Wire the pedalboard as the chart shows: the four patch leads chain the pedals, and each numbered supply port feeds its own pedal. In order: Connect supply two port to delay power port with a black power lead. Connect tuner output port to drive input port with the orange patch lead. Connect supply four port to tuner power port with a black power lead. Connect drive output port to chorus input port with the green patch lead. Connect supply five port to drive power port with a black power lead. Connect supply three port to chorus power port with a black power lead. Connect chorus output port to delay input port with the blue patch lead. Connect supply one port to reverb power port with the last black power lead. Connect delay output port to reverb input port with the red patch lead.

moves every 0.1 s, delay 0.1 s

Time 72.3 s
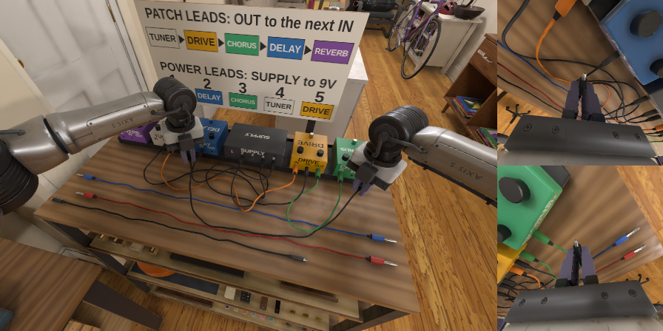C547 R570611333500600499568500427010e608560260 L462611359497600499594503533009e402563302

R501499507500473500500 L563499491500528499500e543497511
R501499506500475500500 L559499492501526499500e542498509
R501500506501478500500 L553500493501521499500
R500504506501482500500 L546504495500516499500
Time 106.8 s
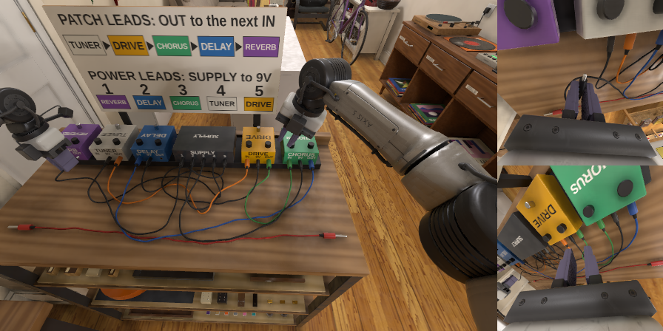C547 R524595360473595515586531459017e569562279 L379611351518598497595482473009e364555272

L494500502
hold
hold
hold
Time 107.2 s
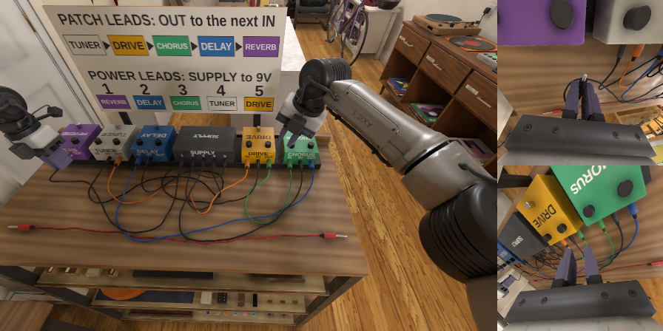C547 R524594360473595515586531459017e569562279 L375611352520598498596480482009e365552273

L498500501500499500500
L490502503499497499500
L482503505499496498500e500512505
L475505508499495497500e501519507
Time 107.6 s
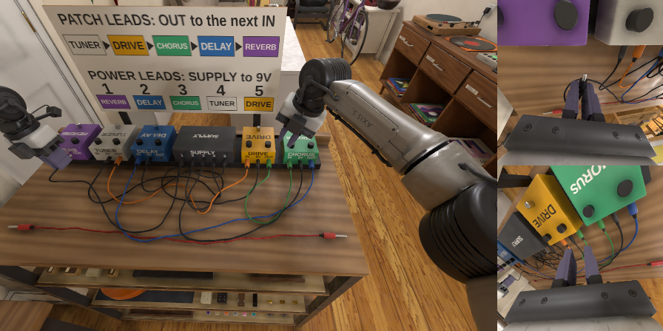C547 R524595360473595515586531459017e569562279 L373611353520598498597480484009e366552273

L472508509500493497500e502521510
L479515509499493497500e506520512
L489519509499494498500e507519511
L498518507500495499500
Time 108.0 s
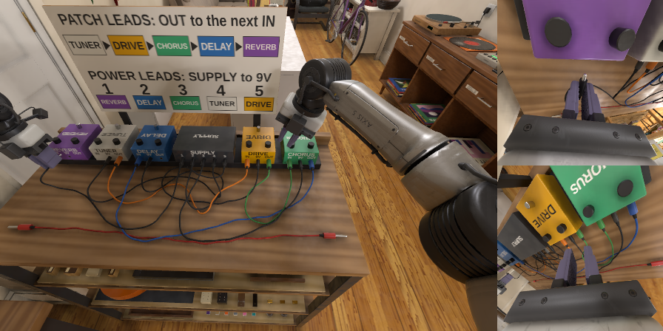C547 R524595360473595515586531459017e569562279 L363615356525597499596475492009e367560277

L502514505500497499500
L502507502
L501503501500499500500
hold
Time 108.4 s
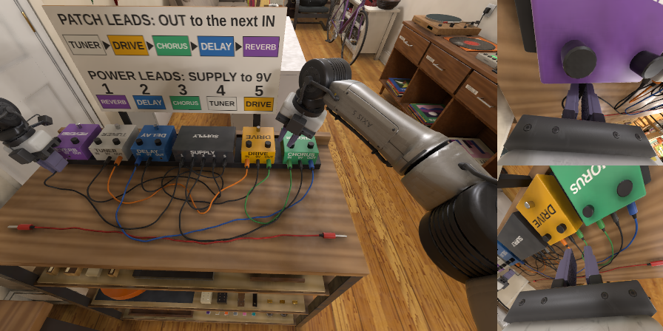C547 R524595360473595515586531459017e569562279 L363621359527596499596473497009e369565280

hold
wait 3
L501500503
L501500506
L501500508
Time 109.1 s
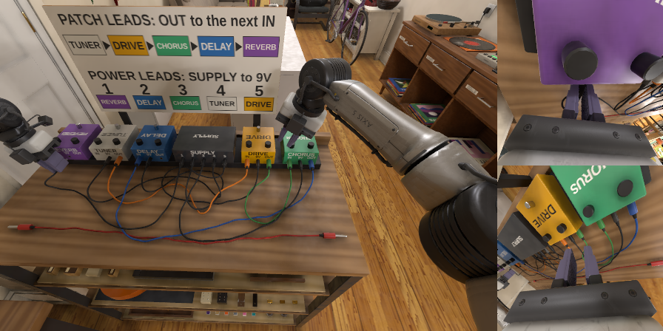C547 R524595360473595515586531459017e569562279 L363621359526596500596474498009e369565280

L501500507
L501500508
L500499509
L500499511501500500500
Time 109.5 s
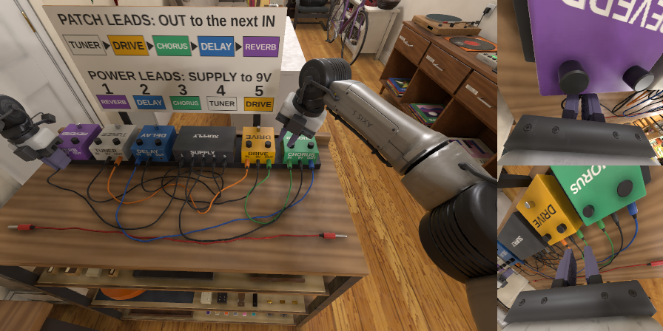C547 R524595360473595515586531459017e569562279 L364621362527596499596473498009e373566284

L500499512
hold
hold
hold
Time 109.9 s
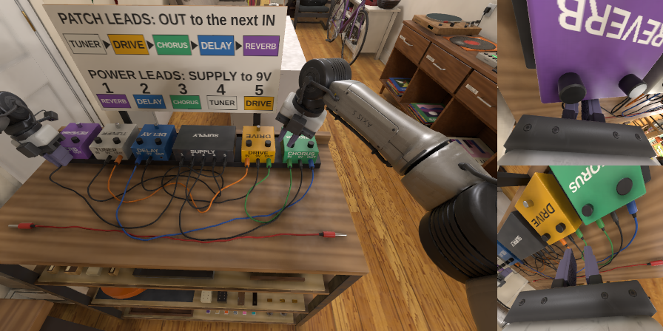C547 R525595359473595514586530459017e569562279 L364621364527596498596473497009e377567288

L499499504502500500510
L499500501502500500507
L499500500
hold
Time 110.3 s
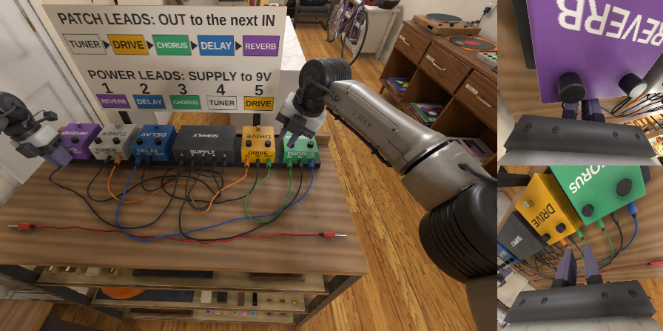C547 R524595360473595514586531459017e569562279 L364621364527596499596473497009e375567287

hold
hold
L500500500
hold
hold
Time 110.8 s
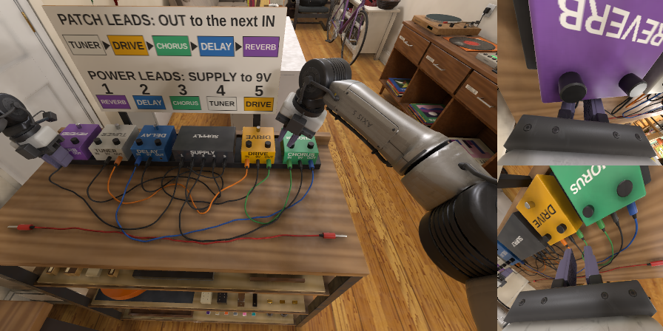C547 R524595360473595515586531459017e569562279 L364621364527596500596473497016e375567286

hold
R501501498500501500504 L498494500
R502502495499503500500 L496487500
R504502493499505499500 L495482499500502501500
R504503491498507499500 L495480497500507502500
R506504488498508499500 L495483492500516505500
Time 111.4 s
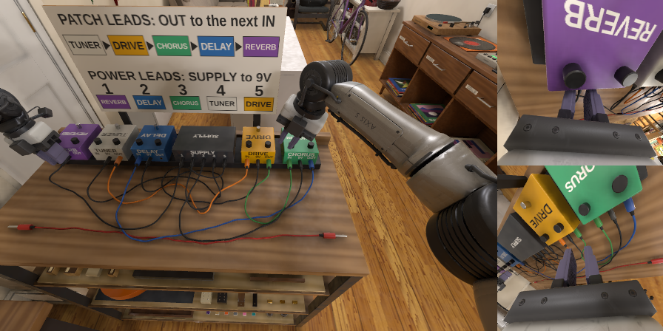C547 R525595358474595515585530456021e572562278 L362616363527596500596473496016e375565286

R507505485497509499500 L496487487501527508504e489492489
R508505483497511498500 L496493481503538510500
R508506482497512498500 L497498476504545510500
R508507481497513498500 L498500473506549509500e469501465
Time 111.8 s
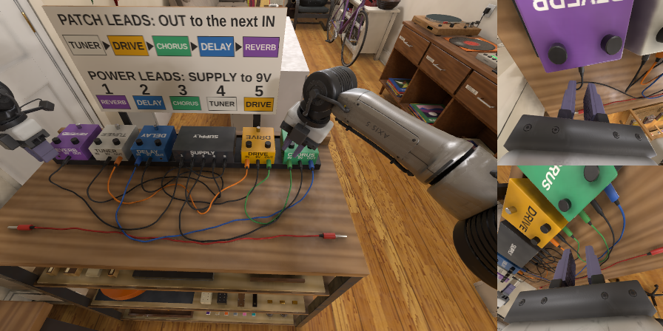C547 R528597351479597515577526442021e582561275 L360610357513599494587486453016e368561278

R509507480496513499500 L499501473507550508500e469508463
R509506480496513499500 L500500473506551505500
R510506480496513498500 L501500475504551502500
R509506481496513498500 L501500477502551500500
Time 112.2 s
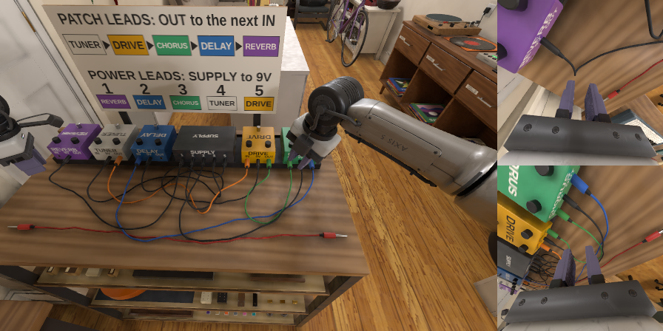C547 R532599344483598514566522429021e588560272 L360610347501600498542498409020e358563267

R509506481496513498500 L501500478500550500500
R509506480497513498500 L502500480500550500500
R509506480497513498500 L502500482500551500500
R509507481496513498500 L502501483500551500500
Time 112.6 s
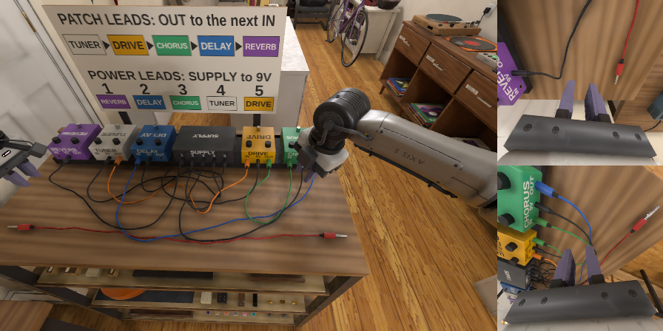C547 R535602336488599512552516416021e595559269 L360610338499600500471500404020e352568257

R509506481496513499500 L501501484499551500500
R508506480496513499500 L501500484499551500500
R509506480497513498500 L502500485500551500500
R509507480496512498500 L502500484500551500500
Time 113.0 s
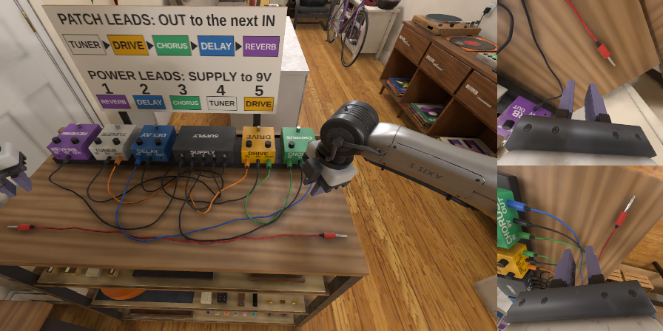C547 R539605327492599509535511407021e600559265 L361610331500600500414500449020e349571251

R509506481496512498500 L501500484500551500500
R507506482497512498500 L501500484499551500500
R507505483497511498500 L502500485499551500500
R507505485497510499500e508495493 L502500485500551500500
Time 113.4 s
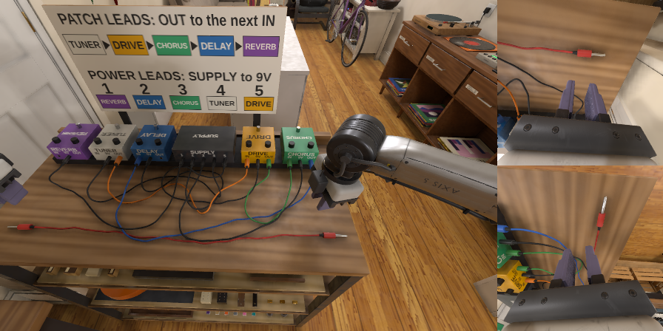C547 R542607319497600505518506402021e605558262 L362610324500600500402499520020e347574245

R506504487498509499500e508497494 L501501486500551500500e496508487
R505503488498507499500e506498495 L501500488500551500500e497509490
R504504490498506499500 L501500490500550500500
R503502492498505499500 L501500493499545500500
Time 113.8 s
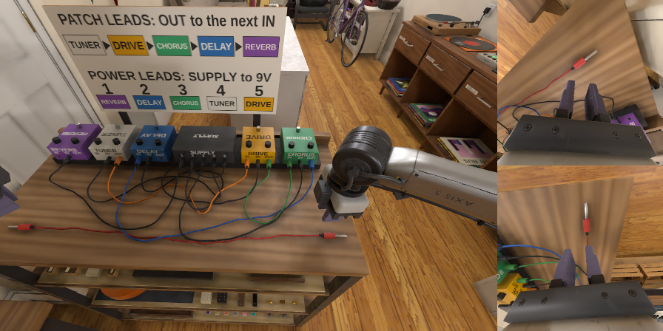C547 R545609313499600502505502400021e608557260 L362611319500600501442499581020e345577239

R503502494499504499500 L500500496499538500500
R502501496499503500500 L500500499500527500500
R501501497499502500500 L500500499500516500500
L501500500500508500500
